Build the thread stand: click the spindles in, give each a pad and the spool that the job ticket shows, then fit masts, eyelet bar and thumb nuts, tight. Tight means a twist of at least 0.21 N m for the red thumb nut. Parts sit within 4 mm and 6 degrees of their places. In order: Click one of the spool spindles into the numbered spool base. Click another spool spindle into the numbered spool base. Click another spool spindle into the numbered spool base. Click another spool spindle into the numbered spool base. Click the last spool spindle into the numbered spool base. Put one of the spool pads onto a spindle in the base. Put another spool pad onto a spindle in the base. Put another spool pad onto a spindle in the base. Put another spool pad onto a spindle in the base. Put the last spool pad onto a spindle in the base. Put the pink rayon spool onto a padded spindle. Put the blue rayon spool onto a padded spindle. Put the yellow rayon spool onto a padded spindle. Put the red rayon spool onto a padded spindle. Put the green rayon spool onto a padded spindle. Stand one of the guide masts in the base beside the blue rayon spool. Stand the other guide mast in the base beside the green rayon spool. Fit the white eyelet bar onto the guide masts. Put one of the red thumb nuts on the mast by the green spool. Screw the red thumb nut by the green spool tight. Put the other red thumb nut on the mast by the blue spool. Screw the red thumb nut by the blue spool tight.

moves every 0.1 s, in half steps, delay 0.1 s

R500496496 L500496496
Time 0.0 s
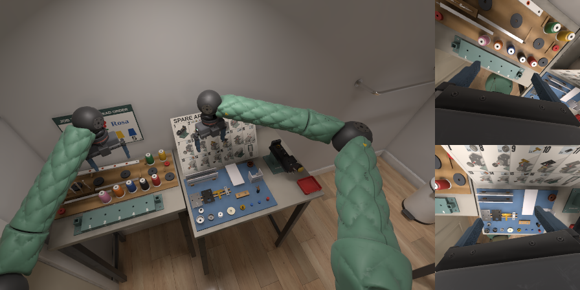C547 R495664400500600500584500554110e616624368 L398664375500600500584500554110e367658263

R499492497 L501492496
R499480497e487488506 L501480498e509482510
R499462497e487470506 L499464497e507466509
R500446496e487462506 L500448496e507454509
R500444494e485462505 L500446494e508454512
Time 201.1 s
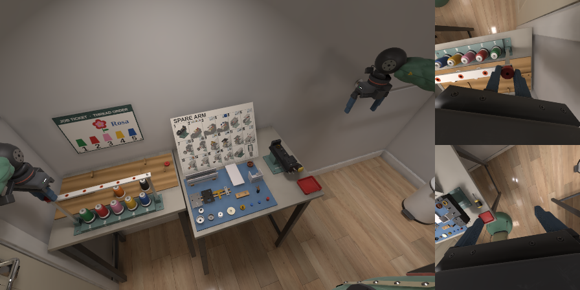C547 R655639426500600500599500513110e752600346 L355666337500600500400500504027e399590219

hold
L503496499500534500500
L503496499500578500500
L503496499500608500500e495520513
L503496499500616500500
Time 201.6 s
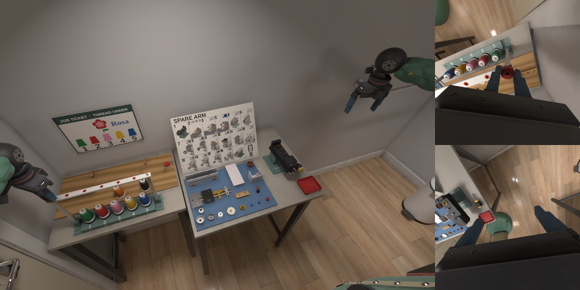C547 R656639426500600500599500513110e752600346 L355666337500600500407500536027e399590219

L503494499500620500500
L501496496500618500500
L501496496500620500500
L503496497500618500500
L503496499500618500500
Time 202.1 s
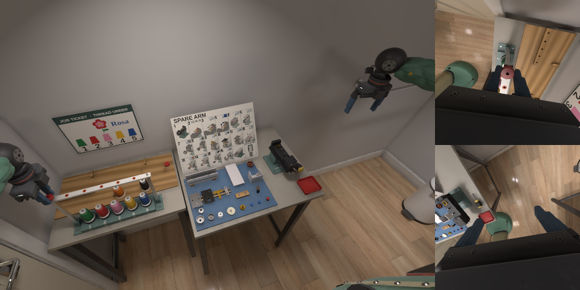C547 R656639426500600500599500513110e752600346 L355666337500600500485500599027e399591219

L503496499500616500500
L503496499500616500500
L503496497502616501500
L503496497502620501500
L503496499500620500500
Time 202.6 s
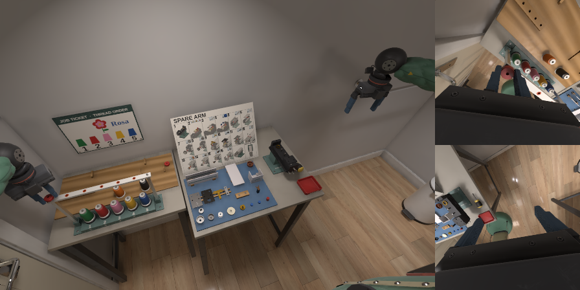C547 R656639426500600500599500513110e752600346 L355666337500600500583500555027e399590219

L503496499500620500500
L503496499500616500500
L503496499500620500500
L503496499500618500500e496518511
L503496497500618500500
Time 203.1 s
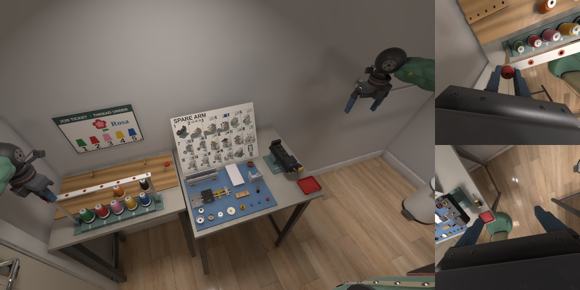C547 R655639426500600500599500513110e752600346 L355666337500600500593500464027e399590219

L503496499500618500500
L503496497500618500500
L503496497500618500500
L503496497500618500500
L503496499500620500500
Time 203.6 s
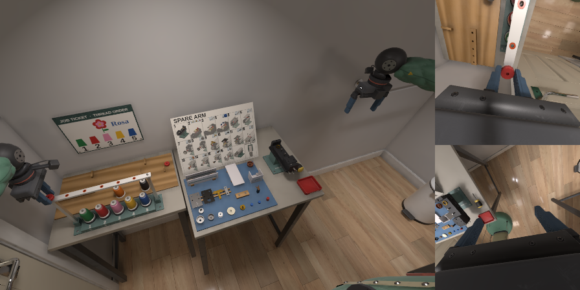C547 R656639426500600500599500513110e752600346 L355666337500600500518500402027e399591219

L503496499500620500500
L503496499500618500500
L503496499500618500500
L503496497500598500510
L503496497500552500500
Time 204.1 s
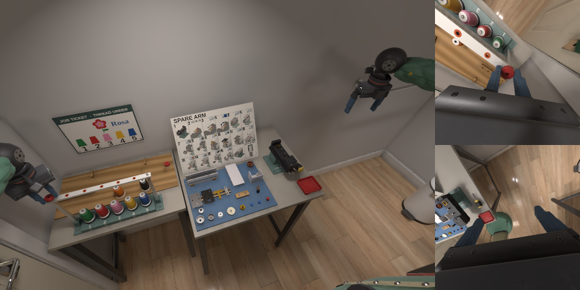C547 R655639426500600500599500513110e752600346 L355666337500600500420500440027e399591219

hold
hold
hold
hold
hold
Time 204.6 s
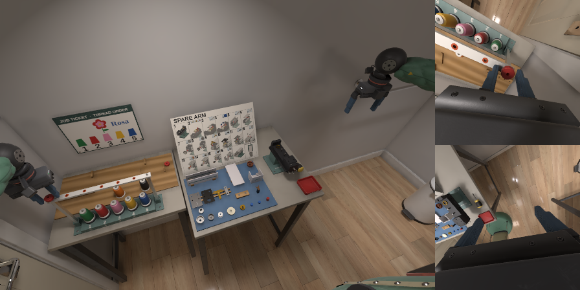C547 R656639426500600500599500513110e752600346 L355666337500600500415500447037e399590219

hold
hold
hold
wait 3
L501496498500492500500
L501496498500454500500
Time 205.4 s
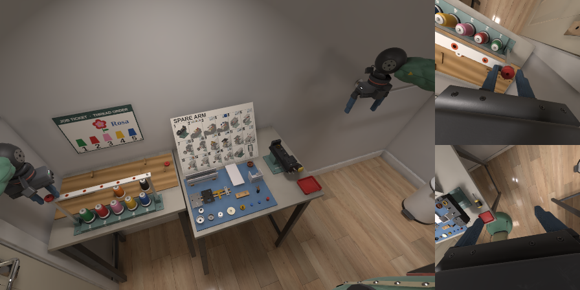C547 R656639426500600500599500513110e752600346 L355666337500600500416500447037e399590219

L503496499502412501500
L503494499502388501500
L503494497500382500500
L501496496500380500500e496518511
L501496496500382500500
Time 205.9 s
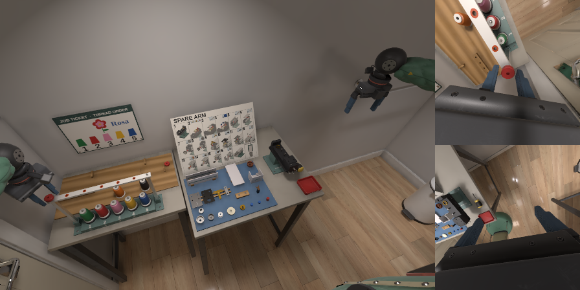C547 R656639426500600500599500513110e752600346 L355666337500600500472500404037e399590219

L503494499500384500500
L503496499500384500500
L503498499500382500500
L503496497500382500500
L503496497500384500500
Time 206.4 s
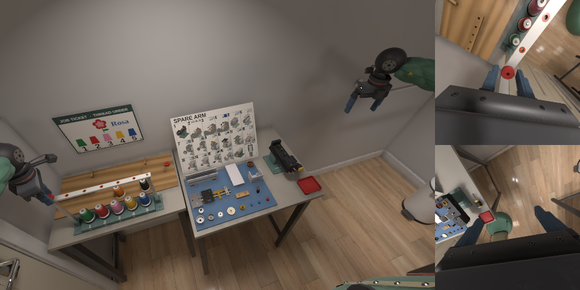C547 R655639426500600500599500513110e752600346 L355666337500600500569500428037e399591219

L503494499500380500500
L503496499500380500500
L503496497500380500500
L501496496500380500500
L501496498500382500500
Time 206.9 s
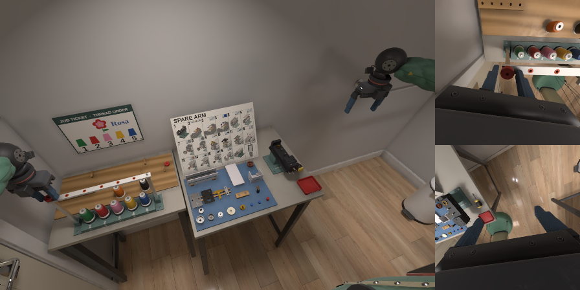C547 R656639426500600500599500513110e752600346 L355666337500600500597500523037e399591219

L503496499500384500500
L503496497500382500500
L503496497500384500500
L503496499500384500500
L503496499500380500500e495518513
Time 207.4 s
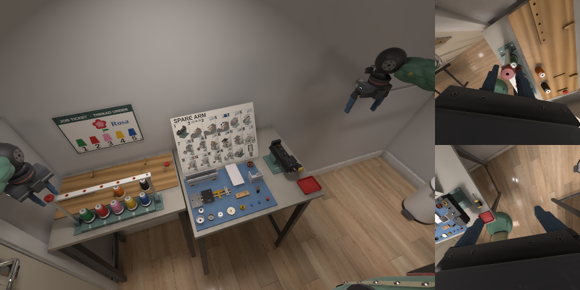C547 R656639426500600500599500513110e752600346 L355666337501600500520500598037e399590219

L503494499500380500500
L503494499500382500500
L501496496500382500500
L501496496499382502500
L503496499499382502500
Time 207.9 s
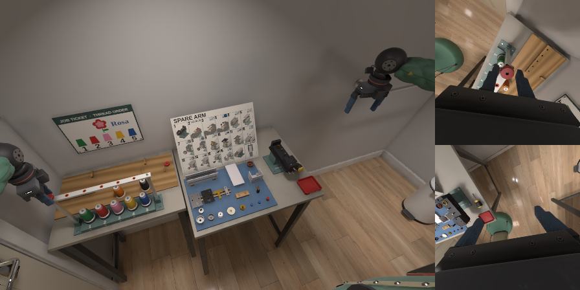C547 R655639426500600500599500513110e752600346 L355666337501600500425501566037e399591219

L503496499500382500463
L503496499500414500500
hold
L503496497502492501500
hold
